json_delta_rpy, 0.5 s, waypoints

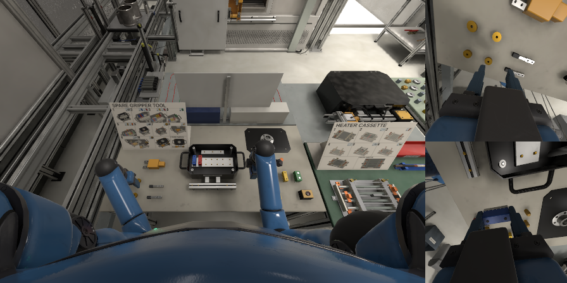R 402 -200 140, 0 -1 -100, 100 0 0, 55. L 337 399 112, 0 0 -100, 17 -98 0, 48. Base. Head 0 58. Camera 99 0 906, 53 0 -85, 0 -100 0

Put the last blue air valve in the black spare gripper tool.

{"right": {"position": {"x": 72.0, "y": 173.2, "z": -8.8}, "rotation": {"roll": 0.5, "pitch": -0.2, "yaw": 0.0}, "grip": 0.45}, "left": {"position": {"x": 0.1, "y": 0.2, "z": -0.2}}, "base": {"forward": 0.0, "left": 0.1, "turn_left": 0.0}, "head": {"pan": 0.1, "tilt": 0.1}}
